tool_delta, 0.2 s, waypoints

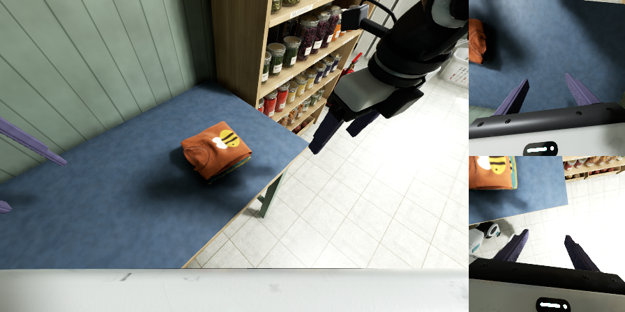R 213 290 254, 4 99 16, 91 -10 40, 88. L -356 281 148, 6 100 6, -52 9 -85, 90. Base. Head 0 54. Camera 482, 0 81 58, 100 0 0

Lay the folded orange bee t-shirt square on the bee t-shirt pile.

R499504500500500500500 L500501499500500499500 B500500500
